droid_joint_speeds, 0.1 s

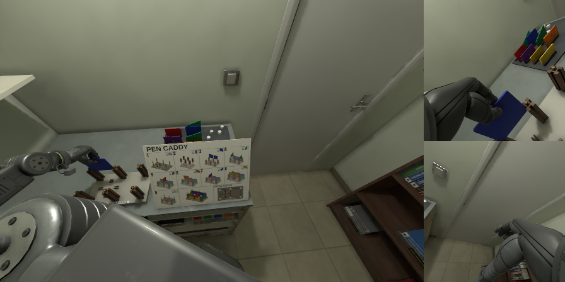R joints -23 134 46 94 111 -69 36, 525 -265 563, 0 0 -100, 100 0 0, 81, tips 13 -10 103, 18 89 104, 3 90 105, -11 90 102, -24 88 86. L joints 101 136 -117 107 88 -29 -17, 238 612 176, 15 6 -99, -95 -28 -16, 0, tips 13 -33 104, 17 -44 106, 2 -43 105, -10 -41 102, -23 -40 91. Torso joints 931. Base. Head 23 49. Camera 123 31 679, 61 26 -75, 39 -92 0

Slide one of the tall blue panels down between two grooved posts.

[0.00, 0.00, 0.00, 0.00, 0.00, 0.00, 0.00, 0.00, 0.000, 0.000, 0.000, 0.000, 0.000, 0.000, 0.000, 0.000, 0.000, 0.000, 0.000, 0.000, 0.000, 0.000, 0.000, 0.22, -0.08, -0.47, -0.25, 0.02, 0.28, -0.20, 1.00, -0.005, 0.015, 0.010, 0.000, 0.000, 0.000, 0.000, -0.019, 0.010, 0.000, 0.000, 0.000, 0.000, 0.000, 0.000, -0.001, 0.000, 0.000, 0.00, 0.00, 0.00]
